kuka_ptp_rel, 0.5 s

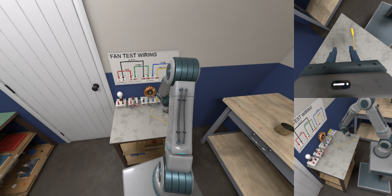R joints 20 32 5 117 -43 45 -14, 444 -214 128, -20 -40 -89, -56 79 -23, 40. Torso joints 553. Base. Head -16 42. Camera 4 128 771, 72 -20 -67, -27 -96 0

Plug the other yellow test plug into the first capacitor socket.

PTP_REL {A1 -4.08, A2 11.98, A3 -2.99, A4 -2.53, A5 -3.49, A6 14.94, A7 -4.55}
